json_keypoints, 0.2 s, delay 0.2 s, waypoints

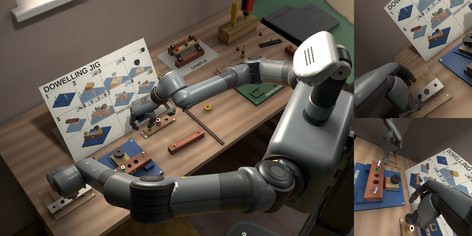R 583 1 96, 1 -1 -100, 88 47 0, 16, tips 17 24 124, 26 69 125, 6 44 75, -13 40 67. L 676 322 62, 0 0 -100, -92 40 0, 47, tips 17 -15 124, 26 -78 125, 6 -78 125, -13 -40 66. Base. Camera 55 770 1226, 29 -58 -76, -89 -46 1
{"right": {"points": [582.0, 1.2, 215.9, 567.1, -7.9, 95.8, 598.7, 9.1, 96.0], "thumb": [16.6, 24.1, 123.8], "index": [25.5, 68.9, 124.8], "middle": [5.6, 44.0, 74.7], "ring": [-13.1, 39.9, 66.5]}, "left": {"points": [676.2, 322.3, 182.4, 645.7, 335.4, 62.3, 707.2, 308.6, 62.5], "thumb": [17.3, -14.7, 123.6], "index": [26.4, -78.1, 124.8], "middle": [5.6, -78.5, 124.9], "ring": [-13.1, -40.3, 66.3]}, "base": [0.0, 0.0, 0.000]}

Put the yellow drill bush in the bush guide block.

{"right": {"points": [588.8, -50.4, 202.2, 573.5, -58.9, 82.2, 604.4, -41.9, 82.2], "thumb": [16.7, 24.2, 123.8], "index": [25.7, 67.8, 124.5], "middle": [5.6, 44.0, 74.8], "ring": [-13.3, 39.9, 66.7]}, "left": {"points": [676.4, 322.4, 182.6, 645.9, 335.5, 62.5, 707.4, 308.7, 62.7], "thumb": [17.3, -14.8, 123.6], "index": [26.2, -77.7, 124.8], "middle": [5.6, -79.3, 124.9], "ring": [-13.3, -40.6, 66.1]}, "base": [0.1, 0.0, 0.000]}
